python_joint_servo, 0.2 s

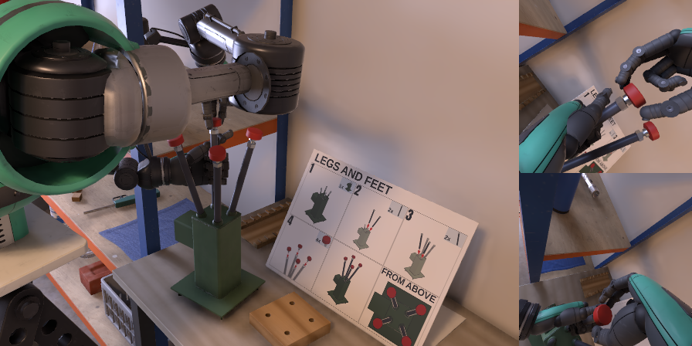R joints 83 9 -90 75 64 -70 41, 513 84 392, -15 -15 -98, 86 46 -20, 35, tips 15 22 124, 24 72 125, 6 72 125, -10 40 66, -22 40 58. L joints 27 36 -66 81 52 24 96, 507 18 316, 23 -96 15, -96 -20 19, 0, tips 64 -98 78, 23 -43 56, 5 -45 53, -12 -44 53, -28 -41 61. Torso joints 437. Base. Camera -284 -741 897, 66 58 -48, 66 -75 1
right.servo_j([1.440, 0.155, -1.565, 1.317, 1.115, -1.219, 0.716])
right.gripper.move(0.035)
right.move_thumb(0.015, 0.022, 0.124)
right.move_index(0.024, 0.072, 0.125)
right.move_middle(0.006, 0.072, 0.125)
right.move_ring(-0.010, 0.040, 0.066)
right.move_little(-0.022, 0.040, 0.058)
left.servo_j([0.470, 0.626, -1.144, 1.413, 0.901, 0.426, 1.677])
left.gripper.move(0.000)
left.move_thumb(0.064, -0.098, 0.078)
left.move_index(0.023, -0.043, 0.056)
left.move_middle(0.005, -0.045, 0.053)
left.move_ring(-0.012, -0.044, 0.053)
left.move_little(-0.028, -0.041, 0.061)
torso.move(0.437)
base.move(0.000, 0.000, 0.000)

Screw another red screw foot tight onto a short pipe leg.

right.servo_j([1.376, 0.184, -1.456, 1.210, 1.386, -1.129, 0.043])
right.move_thumb(0.014, 0.022, 0.124)
right.move_middle(0.006, 0.071, 0.125)
right.move_ring(-0.010, 0.041, 0.065)
right.move_little(-0.021, 0.040, 0.059)
left.servo_j([0.451, 0.629, -1.120, 1.435, 0.913, 0.392, 1.637])
left.move_thumb(0.065, -0.095, 0.080)
left.move_index(0.023, -0.045, 0.056)
left.move_middle(0.005, -0.047, 0.053)
left.move_ring(-0.012, -0.045, 0.051)
left.move_little(-0.028, -0.042, 0.060)
